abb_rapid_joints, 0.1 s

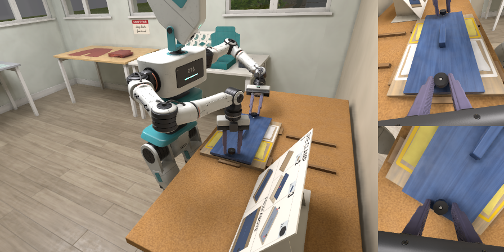R joints 87 28 -91 104 -93 88 -49, 424 -85 56, 0 -1 -100, 81 58 0, 49. L joints 75 98 -100 116 -44 47 -85, 352 289 59, 24 -73 -64, -95 -30 -1, 33. Torso joints 366. Base. Camera 835 -829 679, -57 65 -50, 77 63 -6
T_ROB_R: MoveAbsJ [87.1,28.2,-91.4,104.3,-93.4,88.2,-49.3], vmax, fine, tool0;
T_ROB_R: g_MoveTo 48.7;
T_ROB_L: MoveAbsJ [75.5,98.4,-99.8,116.2,-43.5,47.4,-85.3], vmax, fine, tool0;
T_ROB_L: g_MoveTo 33.0;
Set_torso [365.9];
Set_base [0.0,0.0,0.0];

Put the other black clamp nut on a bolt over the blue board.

T_ROB_L: MoveAbsJ [75.4,98.2,-99.5,116.2,-44.0,47.7,-84.3], vmax, fine, tool0;
T_ROB_L: g_MoveTo 48.0;
